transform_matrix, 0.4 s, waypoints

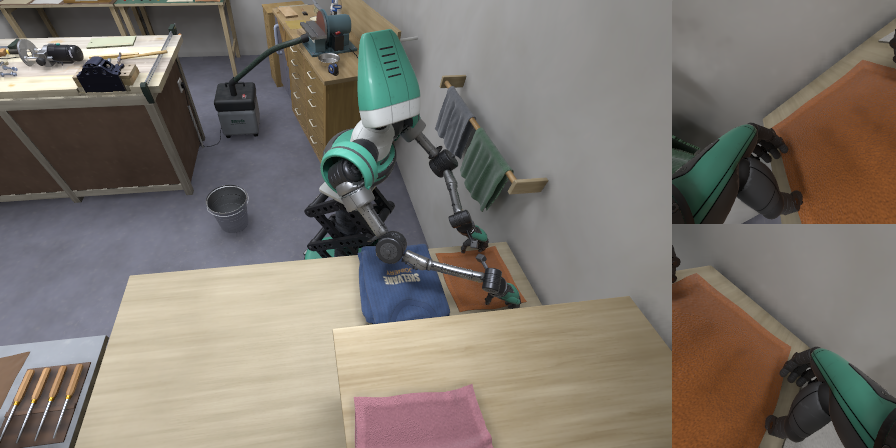R 680 -190 40, 2 0 -100, 78 62 1, 56, tips 15 11 125, 21 82 126, 4 82 125, -13 83 122, -27 85 109. L 538 -11 42, 2 1 -100, -78 -63 -2, 55, tips 15 -12 124, 21 -82 125, 4 -82 125, -13 -82 121, -28 -85 109. Base. Camera 424 -977 1126, -31 56 -77, 87 50 2
right matrix: -0.621 0.784 0.017 0.680 0.784 0.621 0.003 -0.190 -0.008 0.015 -1.000 0.040; gripper: 0.056; thumb: 0.015 0.011 0.125; index: 0.021 0.082 0.126; middle: 0.004 0.082 0.125; ring: -0.013 0.083 0.122; little: -0.027 0.085 0.109
left matrix: 0.630 -0.776 0.020 0.538 -0.776 -0.630 0.011 -0.011 0.004 -0.023 -1.000 0.042; gripper: 0.055; thumb: 0.015 -0.012 0.124; index: 0.021 -0.082 0.125; middle: 0.004 -0.082 0.125; ring: -0.013 -0.082 0.121; little: -0.028 -0.085 0.109
base: 0.000 0.000 0.000

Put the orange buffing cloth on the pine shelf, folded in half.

right matrix: -0.628 0.778 0.017 0.680 0.778 0.628 0.012 -0.187 -0.001 0.021 -1.000 0.019; gripper: 0.055; thumb: 0.015 0.012 0.124; index: 0.021 0.083 0.126; middle: 0.004 0.081 0.125
left matrix: 0.630 -0.776 0.020 0.541 -0.776 -0.630 0.011 -0.009 0.004 -0.022 -1.000 0.019; index: 0.021 -0.083 0.125; little: -0.028 -0.084 0.109
